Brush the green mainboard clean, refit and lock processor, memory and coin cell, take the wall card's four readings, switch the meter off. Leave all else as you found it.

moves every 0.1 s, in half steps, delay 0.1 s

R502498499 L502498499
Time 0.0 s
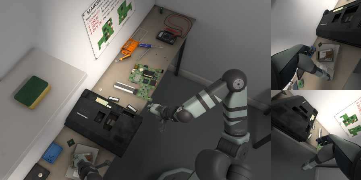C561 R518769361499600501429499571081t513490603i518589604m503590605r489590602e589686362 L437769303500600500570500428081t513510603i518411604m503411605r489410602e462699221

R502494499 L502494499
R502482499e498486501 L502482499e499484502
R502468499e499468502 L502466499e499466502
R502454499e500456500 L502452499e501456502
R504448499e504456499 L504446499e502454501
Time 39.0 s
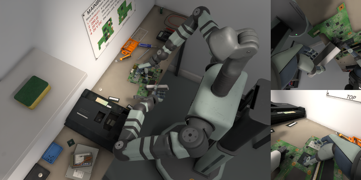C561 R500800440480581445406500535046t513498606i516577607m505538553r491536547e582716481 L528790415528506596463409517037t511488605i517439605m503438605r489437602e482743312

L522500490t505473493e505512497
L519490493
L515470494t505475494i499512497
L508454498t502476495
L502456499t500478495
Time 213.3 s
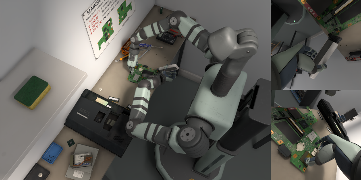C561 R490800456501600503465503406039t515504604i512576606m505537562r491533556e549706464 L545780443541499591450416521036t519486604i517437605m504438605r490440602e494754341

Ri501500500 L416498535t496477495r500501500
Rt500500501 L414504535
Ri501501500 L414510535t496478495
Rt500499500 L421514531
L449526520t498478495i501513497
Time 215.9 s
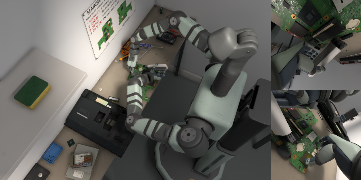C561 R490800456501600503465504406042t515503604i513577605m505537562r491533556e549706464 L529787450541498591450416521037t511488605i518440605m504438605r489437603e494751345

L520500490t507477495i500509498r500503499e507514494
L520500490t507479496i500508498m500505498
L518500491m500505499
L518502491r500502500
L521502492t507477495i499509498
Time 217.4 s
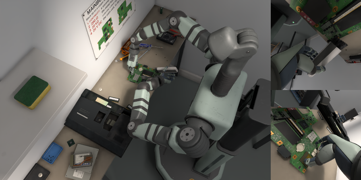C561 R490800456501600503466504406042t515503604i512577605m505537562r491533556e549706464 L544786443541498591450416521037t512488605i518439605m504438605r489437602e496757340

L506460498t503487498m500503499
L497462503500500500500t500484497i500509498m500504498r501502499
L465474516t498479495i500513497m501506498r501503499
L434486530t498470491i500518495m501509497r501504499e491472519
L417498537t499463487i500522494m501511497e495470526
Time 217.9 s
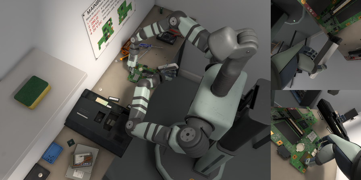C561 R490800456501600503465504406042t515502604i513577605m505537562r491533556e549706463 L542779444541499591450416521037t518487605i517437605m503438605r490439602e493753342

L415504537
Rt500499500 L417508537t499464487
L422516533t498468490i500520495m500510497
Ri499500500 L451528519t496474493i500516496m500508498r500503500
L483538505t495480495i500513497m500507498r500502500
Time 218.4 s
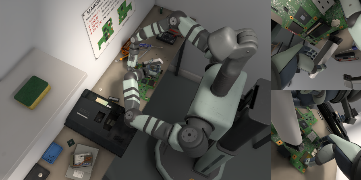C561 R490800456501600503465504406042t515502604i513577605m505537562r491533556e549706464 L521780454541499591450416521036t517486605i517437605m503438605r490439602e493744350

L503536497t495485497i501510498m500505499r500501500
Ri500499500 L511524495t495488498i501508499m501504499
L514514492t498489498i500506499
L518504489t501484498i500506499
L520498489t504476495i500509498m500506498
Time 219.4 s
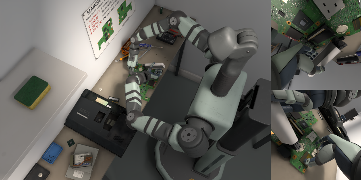C561 R490800456501600503465504406042t515502604i513577605m505537562r491533556e549706464 L525787452541499591450416521036t510488604i518439605m504438605r490437602e494749348

Lt506475495i499511498m500507498r500503499
Lt505480497i499507499m499505499
Lt505486498i500504499m499504499r500502500
L509500495t505488499i500503499m500503499r499501500
Rt501501500i500498500 L516500491t505490499
L520500490t506484498i500505499m500504499r500503499
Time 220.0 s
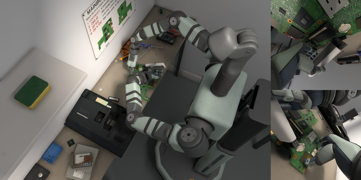C561 R490800456501600503466504406042t515502604i513577605m505537562r491533556e549706464 L526787452541499591450416521038t511489605i518439605m503438605r490437602e494749348

L520500490t506474494i499510498m500507498r500504499
L520500490t507462488i499517496m500510497r500505499
Ri500498501 L522500490t508456483i499520494m500512496r500506499
L522500490t508458484
L520500490t508462487i499518495m500511497
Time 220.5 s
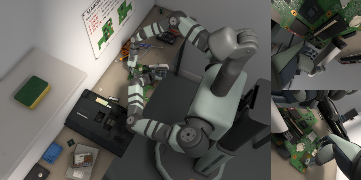C561 R490800456501600503466504406042t515502604i513577605m505537562r491533556e549706464 L531787450541498591450416521036t511488605i518440605m504438605r489437602e494752345

Rt501501501 L518500489t507468490i499515496m500509497r500505499
L520500489t507475494i500510498m500507498r500503500
Rt501502501 L520502490t506481497i500507499m500505499r500502500
L520498490t506485498i500505499m500504499r500501500
L516482491t505487498i500504499m499503499e501506496
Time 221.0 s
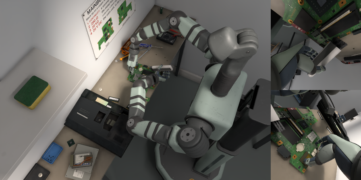C561 R490799456501600503465503406042t515502605i512577606m505537562r491533556e549706464 L536787447541498591450416521037t512488605i518439605m504438605r489437602e495754343

Ri500499500 L511464495t504489499i500503500
Rt501501500 L506456498t502485498i500506499m500504499r500502500
L502460501t500476495i499513497m500507498r501503499
L502482508t500465489i499521494m501511497r501505499
L503506512t500463486i499522493m500512496r501505499
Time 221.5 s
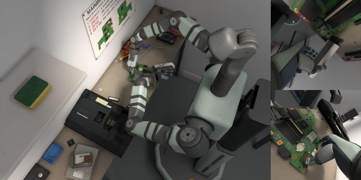C561 R490799456501600503465504406042t515503605i513577606m505537562r491533556e549706464 L539780446541499591450416521037t517487605i518437605m503438605r489438602e494753343

Ri500499500 L505528509t500464487i500521494
Ri500499499 L505538503t499467489m500511497
L505534497t498470491i501519495m501510497
Rt500500499 L509524494t497476494i500515497m501508498r500503500
Ri500501500 L508518492t499481496i500510498m501506498r500502500
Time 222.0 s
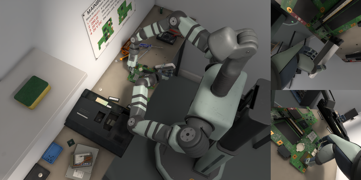C561 R490800456501600504465504406041t515503605i513576605m505537562r491533556e549706463 L541785448541498591449416521036t514487605i517438605m503438605r489439602e496755344

L509510494t501485498i500507499m501505499r500502500
Rt501500500i500501501 L511504493t502488498i500504499m500504499
L514500492t503489499i500503500m500503500r500502500
L516496490t503487498i500504499m500503499r500503499
Rt501500501i500502500 L516494491t504479496i500508498m500505498
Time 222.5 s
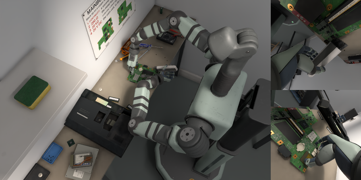C561 R490800456501600503466503406041t515503604i513576605m505537562r491533556e549706464 L543787447541498591450416521038t511489605i518439605m504438605r489437603e497757343

L514496492t505468491i499514496m500509497r500505499
L514496492t506460486i499519494m500511496
Rt501501500 L512482493t506459485i499520494m500512497r501506499
L513466494e498496501
L506460498t505464488i500518495m500511497r500505499e497492503
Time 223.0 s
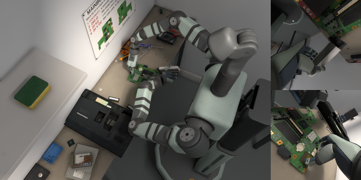C561 R490800456501600503465504406042t515503604i513577606m505537562r491533556e549706464 L547785445541499591450416521036t512487605i517439605m503438605r489437602e496757342

L498464501t502470491i500516496m500509497
L471482514t499478495i500512497m501506498r500502500
L448506524t498483497i500509498m501505498
L460528519t497487498i500507499m501504499r500501500
L485540506t496490498i500506499m500504499
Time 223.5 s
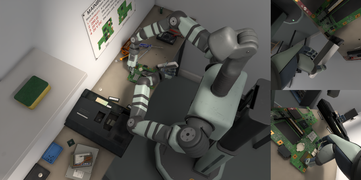C561 R490800456501600503465503406042t515503604i513578605m505537562r491533556e549706464 L542780447541499591449416521037t516487605i517438605m504438605r489438602e495753344

Ri500499500 L503536497t497487498i500507499
L511524493t499479496i500510498m500506498r500503499
L514512492t502468491i500516496m500509497r501504499
L516504490t506458485i500520494m500512496r501506499
L518500489
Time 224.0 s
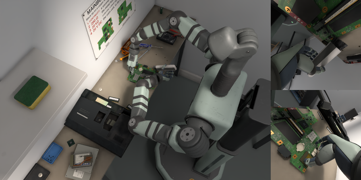C561 R490800456501600503465503406042t515503604i513578605m505537562r491533556e549706464 L542787448541498591450416521037t510488604i518440605m504438605r489437602e497756344

L518500491500500500500t507460486i499519494
L520498490t506464488i499517495m500510497r500506499
Ri500499500 L518492491t505471492i499513497m500508498r500504499
L514478492t505478495i499509498m500506498r500503499
Rt501501501i500498500 L511468495t504483497i499506499m500505499r500502499
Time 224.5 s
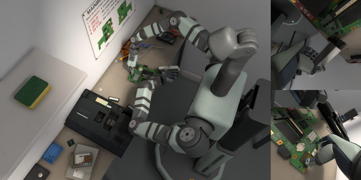C561 R490800456501600503465503406042t515503604i513578605m505537562r491533556e549706464 L547787446541498591450416521036t512488605i518439605m503438605r489437602e497757343

L505476497t502486498i500505499m500504499
Lt500489498r500501500
Lt499484498i500509499m501505499
L500498500t500475494i500513497m501507498r500502500
Lt501465489i499519495m501511497r500504499
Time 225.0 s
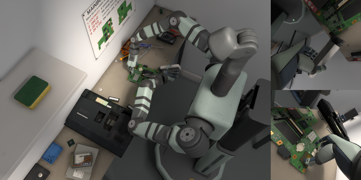C561 R490800456501600504465504406041t515503605i513577605m505537562r491533556e549706463 L548783445541499591450416521038t515488604i518438605m503438605r489438602e496756343

Lt501462486i499521493m500512496r500505499
L502498499t501464488i499521494
Lt500466489i500520495m500511497
Lt500470491i500517495m500510497r500503500
Ri499500500 L500498500t498476494i500514497m500508498
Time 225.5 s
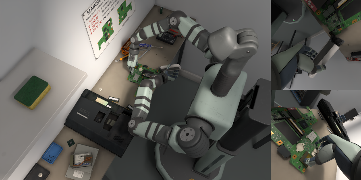C561 R490800456501600504465504406041t515503605i513577605m505537562r491533556e549706463 L548782445541498591450416521036t515486605i517438605m503438605r489438602e496756343

Lt498482497i500510498m500506499r500502500e504506501
Rt501501500 Lt497486498i500508499m501505499
L501492498t497490498i500506499m501504499r500501500
Rt500500499i501500500 L499476498t498490498i500505499
L485474500t499486498i500506499r500502500
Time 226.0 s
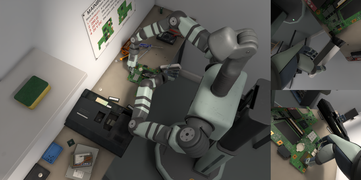C561 R490800456501600504465504406041t515503605i512577605m505537562r491533556e549706463 L548782445541498591449416521038t513488605i518438605m504438605r489438602e497757343

L463484502t500477496i500510498m500506499r501503499
L446500500t502465490i500517495m500510497r501505499
L440510500t503458484i499522493m500513496r501506498
L452522500t503461486
L477534500t502465488i499519494m500511496r500505499
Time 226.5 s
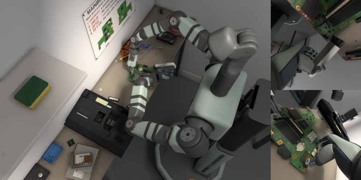C561 R490800456501600503465503406042t515503604i512577605m505537562r491533556e549706464 L538779446541498591450416521036t513487605i518438605m504438605r489438602e493753342

Rt500501501 L498536499t501469491i500517496m500510497r500504499
L509528495t500476494i500513497m500508498r500503500
L512516493t499482496i500510498m500506498r500502500
L516508491t499486498i500507499m500505499r500501500
L518502491t501488498i500505499m500504499
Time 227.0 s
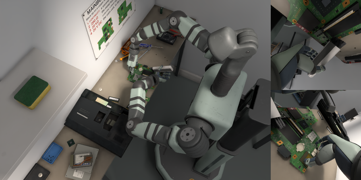C561 R490800456501600503465504406042t515503604i513577605m505537562r491533556e549706464 L537787445541498591450416521037t512487605i518438605m503438605r489437602e494755341

L518498491t502489499i500504499
Rt501501500 L518498491t503484498i500506499m500505499
Ri501500501 L520500490t504475495i500511498m500507498r500503499
L518502491t505464489i499517496m500510497r500505499
L518502491t506461487i499518495m500511496
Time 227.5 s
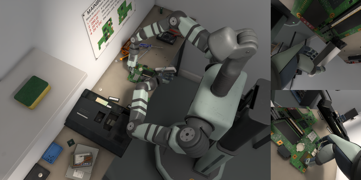C561 R490800456501600504465504406042t515503604i513577605m505537562r491533556e549706464 L541787443541498591450416521037t511488605i518439605m503438605r489437602e495757340

L518502491t507463488i499517495
L518502491t507467490i500515496m501510497e509514495
L518500491t505471492i500513496m501508497r500504499
Ri500500499 L520500490t505477495i499509498m500506498r500503500
L516490491t504482497i499507499m500505499r500502500
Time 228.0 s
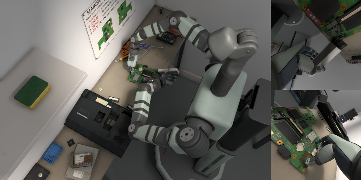C561 R490800456501600503465503406041t515503604i513577606m505537562r491533556e549706464 L546787441541498591450416521037t512488605i518439605m504438605r489437602e496759339

L511470493t504485498i499505499m500504499
L507456496t503487498
L504456499t500485498i500508499m500505499
L482472503t500479495i500512497m500507498r500503499
L449496510t501469491i500518495m500510497r501504499
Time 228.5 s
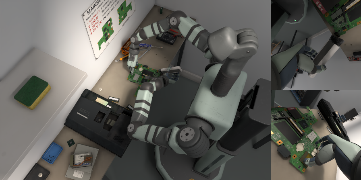C561 R490800456501600503465504406042t516502604i513577605m505537562r491533556e549706464 L549780440541499591450416521038t515487605i518437605m504437605r489438602e495757339

Rt500501500 L442518509t501465488i499520494m500511496r501505499
L468534504t501464488
Ri499500500 L495538497t500465488
L509530495t500467490i500519495m500510497
Rt500502501i499500501 L512518493t499472492i500516496m501509498r500503500
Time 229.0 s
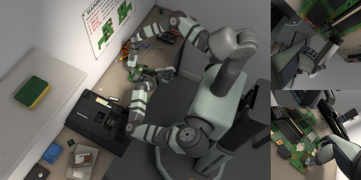C561 R490800456501600503465504406042t515502604i513577605m505537562r491533556e549706464 L540785442541498591449416521036t515486605i517438605m503438605r489439602e494756338

L514510492t501477495i500512498m501507499r500503500
L518504491t502482497i500508499m500506499r500502499
L520500490t503486498i500506499m500505499e509514495
L520500490t503488498i500504499m500504499r500502499
Rt501501500i501501500 L520500490t504490499i500503499m500503499r500501500
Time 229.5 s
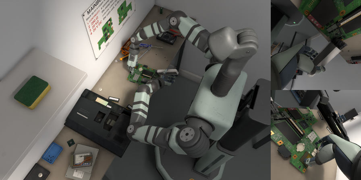C561 R490799456501600503465503406041t515503605i512577606m505537562r491533556e549706464 L544787440541498591450416521038t511488605i518439605m504438605r489437602e495759337

L516488491t504485498i500505499m500504499
Ri501501499 L513470494t505475495i499510498m500507498r500503500
L507458496t504464488i499518495m500511496r500504499
L504456499t503459484i499523493m500513496r500506499
L483472505t502461485
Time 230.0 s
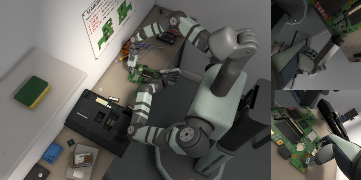C561 R490800456501600503465504406042t515503604i513577605m505537562r491533556e549706464 L548782438541498591450416521036t515486605i518437605m504438605r489438602e495758337

Rt500501500 L452494513t501464487i499522494m500512496
L446518514t500469490i500519495m500510497r501504500
Rt500501500 L467536509t499476494i500515497m500508498r501503500
Rt500501500 L496540499t498482496i500511498m501507498r501502500
Ri499499500 L509530495t497486498i500509499m501505499
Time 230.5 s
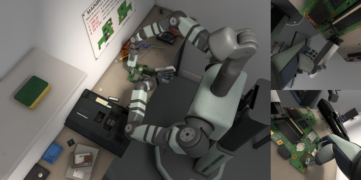C561 R490800456501600504465504406042t515503604i513578605m505537562r491533556e549706463 L539783441541498591450416521036t515486605i518437605m503438605r489438602e493755338

L509518495t497489498i500507499m501504499
Rt501500500 Lt500490499i500505499r500502500
L501502498t502488498
Rt501501500i500499501 Lt503480497i500507499m500505499r500503499
Lt504470493i499513497m500508498r500505499
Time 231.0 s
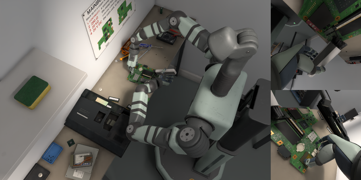C561 R490800456501600503465504406042t515502604i512577605m505537562r491533556e549706464 L541787440541498591450416521038t511489605i518439605m504438605r489437603e494757337

Lt506460486i499519494m500511496r500506498
L501500498
Rt501502500i501500500 L507500494t506464488i499517495
L514500492t506467490i499516496m499509498r500504499
L520500490t505472493i500512497m499508498r500503500e509514495
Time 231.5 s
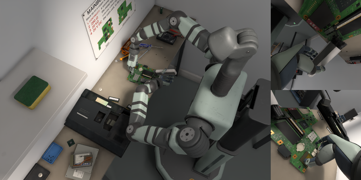C561 R490800456501600503465503406042t515502604i513577606m505537562r491533556e549706464 L541787440541498591450416521036t511487605i517439605m504438605r489437602e494757337

Ri500499500 L520500490t505478496i500509498m500506499r500502500
L520500490t505483497i500506499m500505499r500502500
Rt500502501 L518496491t505487498i500505499m500504499r500502500
L515480494t505489499i500504499m500503499r500501500
Ri500498500 L511462495t504488498m500504499r500502500
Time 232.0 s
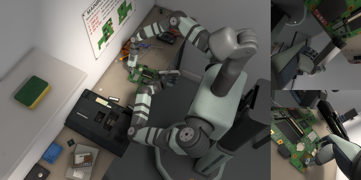C561 R490800456501600503465503406042t516503604i513578605m505537562r491533556e549706464 L546787438541498591450416521038t513488605i518438605m504438605r489437603e496760335

L506454498t501481496i499510498m500506498r501503499
L496462499t501470492i499517496m500509497r501505499
L464484505t502459484i499524492m500513495r501506499
L434508509t502459483i500524492
L446528506t501460484
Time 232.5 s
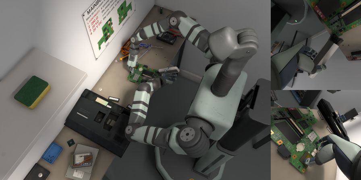C561 R490800456501600503465504406042t515502604i513577605m505537562r491533556e549706464 L543779438541499591450416521036t516486605i517437605m503438605r489439602e493756336

L480538501t500463487i500522494m501512497
L505536497t498469490i499519495m500510497r500504499
L511526495t497476494i499514497m500507498r500503499
L512514493t499481496i499510498m500506498r500503499
L514506492t501485498i500507499m500505499r500502500e507514496
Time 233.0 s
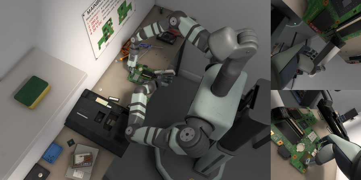C561 R490800456501600504465504406042t515502604i512577605m505537562r491533556e549706464 L539787438541498591450416521037t511488605i518439605m503438605r489437602e493757335

L516500491t503488498i500504499m500504499r500501500
L516500491t503489499i500503500m500503500
L516498491t504487498i500504499r500502499
Rt501503500 L516496491t504478496i500509498m500506498r500503499
L515480494t506467491i499515496m500509497r500504499
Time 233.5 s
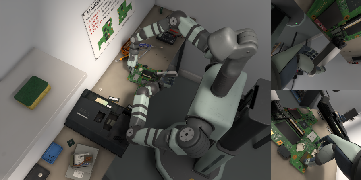C561 R490800456501600503465504406042t515502604i513577605m505537562r491533556e549706464 L543787436541498591450416521038t511489605i518439605m504438606r489437602e494759334

L511464495t506460486i499519494m500512496r500505499
Ri500499500 L506456498i499520494
L502460499t502463487
Ri500499500 L500474500t501467489i500520495m501511497
Lt500472492i500516496m501509497r501503500
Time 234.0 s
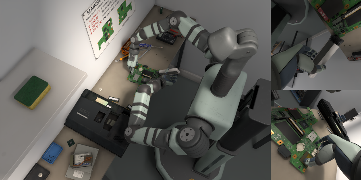C561 R490800456501600503465504406042t515502604i513577605m505537562r491533556e549706464 L545779436541498591450416521036t515486605i517438605m503438605r489439602e492757334

Lt498479495i500513497m501507498r501502500
Lt497484497i500510498m500505499r500501500
Lt497487498i500508499
Lt497489498i500506499m500504499
Ri500499501 Lt499487498i500507499
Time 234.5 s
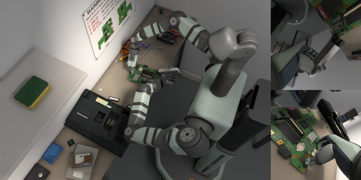C561 R490800456501600503465504406042t515503604i513577605m505537562r491533556e549706464 L545778436541498591450416521038t513488605i518438605m504438605r489438602e492756334

Lt500480496i499510498m500506498
L499500498t501471492i499515496m500509497r501503499
Lt503463487i499520494m500511496r501505499
Lt503463487
Ri500498500
R504494499 L500482500t501466489i500519495
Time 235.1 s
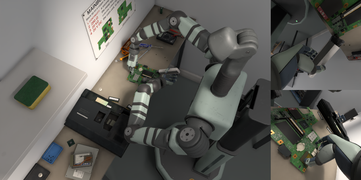C561 R490800456501600503465503406041t515503604i513578606m505537562r491533556e549706464 L545778436541498591449416521036t514486604i517438605m504438605r490438602e492756334

R506470498500502500500 L500452500502502501500t500471492i500517496m500509498r500503500
R519454503497514503500t499500500 L495442503512512515500t499477494i500513497m500508498r500502500e485468514
R547460506494532508500t497497500i500501499 L490456509529530538500t498482497i500510498m500506499e485458521
R570480506490548511500e600468558 L481478515544546555500t498486498i500508499m500505499r500502500
R579494508489556513500i500501500 L475492515550552561500t498489499i500506499m500504499r500501500
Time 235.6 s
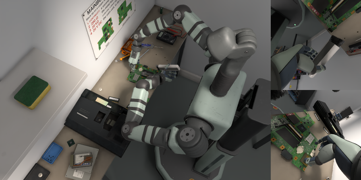C561 R494793457499600501455501411040t515504604i513576606m505537562r491533556e556698468 L543769437550495586463409517037t514487605i518438605m503438605r489438602e489750337

R581500509487560514500i500501500 L466498511552554565500
R581500507487560514500 L458500507551556565500t500483497i500508498m501505498r500502500
R582502505489560513500 L451502501551556565500t501475495i500512498m501507498r500503499
R582502505489560513500 L448502497550556563500t502469491i499515496m500509497r500504499
R576502505489554513500 L445504494548556562500t503463488i499519495m500511497r500505499
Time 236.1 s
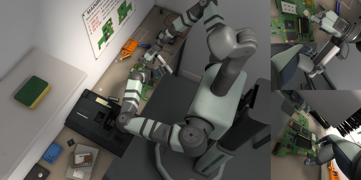C561 R515793459485599495417484447043t513502604i513577605m505537562r491533556e590698480 L535769439587504550518405476037t512488605i518438605m504438605r489437603e485735341

R564502506490546511500 L442506493543554561500t503465489
R549502504494536508500e591538490 L438510492541554559500t502469490i500517495m500510497
R527500499497520505500 L428512488541556561500t502471492i500516496m500509497r500504499
L422516486542560563500t501477494i500513497m500508498r500503500e501460512
L413520486540562566500t501481496i500510498m500506498r500502500
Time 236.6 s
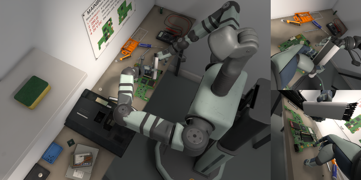C561 R529793461474596495405473482043t513501604i513577605m505537562r491533556e617708480 L519773436590542512537442428036t513487605i518438605m504438605r489438602e483720343

L410522487538564566500t500485498i499508499m500505499
R504498499500500500500 L408522487537564567500t500486498i499507499
L405526486535566567500
L401528485533568568500t500482496i500509498
L401532487528566565500t501476495i500512497m501507498r501503499
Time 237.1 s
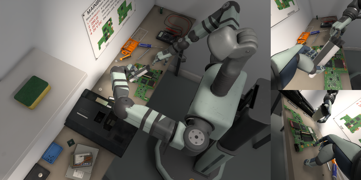C561 R529794461474596495405474483043t513501604i513577605m505537562r491533556e617708480 L493781433550586492506488401038t513488605i517438606m503438605r489438603e485711347

L406534490525562562500t501472492i500515496m501509497r501504499
L423536492520554553500t502467490i500518495m500510497
L452542492511534534500t502466489
L480548493505514517500t502467490
R501496498 L497546495502504506500t502469491i499517496
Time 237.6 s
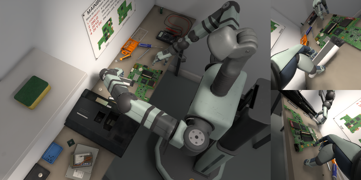C561 R529794461474597495405474482043t513501604i513577605m505537562r491533556e617708480 L469791432501600499459499409036t513487605i518438605m504438605r490438602e488713353

L499536498t501473493i499514497m500508498
L501520498t501478495i499512497m501507498r500502500
Lt500483497i500509498m501506499
Lt500486498i500508499m500505499r500501500
Lt499487498i500507499
